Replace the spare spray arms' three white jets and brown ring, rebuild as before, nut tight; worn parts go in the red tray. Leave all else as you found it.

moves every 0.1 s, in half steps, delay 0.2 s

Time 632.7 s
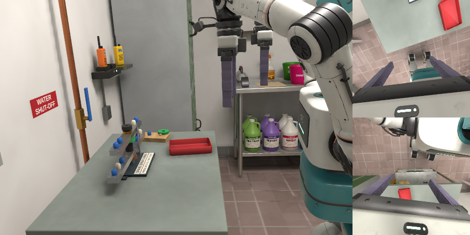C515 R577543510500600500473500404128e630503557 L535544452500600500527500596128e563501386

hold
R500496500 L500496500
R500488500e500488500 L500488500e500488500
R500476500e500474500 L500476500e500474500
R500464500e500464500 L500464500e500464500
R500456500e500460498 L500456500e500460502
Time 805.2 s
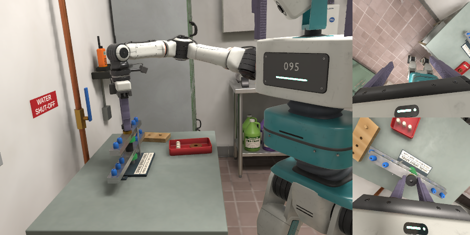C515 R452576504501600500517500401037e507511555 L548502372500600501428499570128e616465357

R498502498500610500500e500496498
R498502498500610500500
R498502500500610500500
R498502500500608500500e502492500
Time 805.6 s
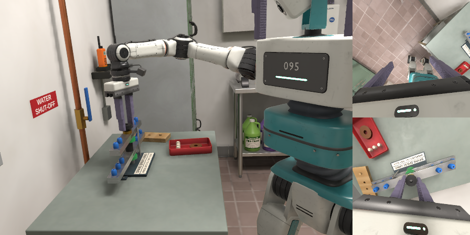C515 R452576504500600500438500421037e507510555 L548502372500600501428499570128e616464357

R498502500500608500500
R498502500500610500500
R498502500500610500500
R498502500500602500500e500494498
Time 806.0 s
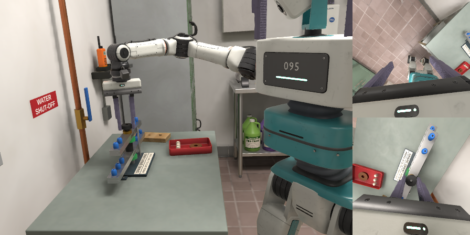C515 R452576504500600499400500493037e507509555 L548502372500600501428499570128e616464357

R498502500500564500500
hold
hold
R498502500500500500500
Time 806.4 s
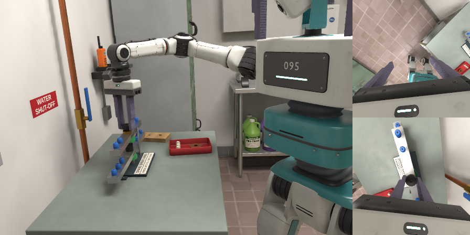C515 R451576504500600500413500550037e507508555 L548502372500600501428499570128e616464357

R498502500500500500512
hold
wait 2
R500502500
hold
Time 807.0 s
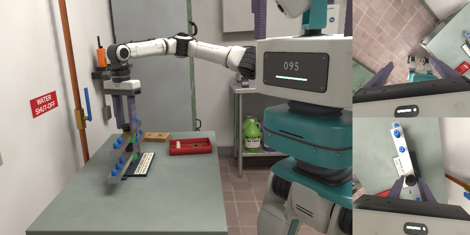C515 R451577504500600500414500550049e507508555 L548502372500600501428499570128e616464357

R502500500500492500500
R500500500500454500500
R500500500500412500500
R500500500500394500500e500502500
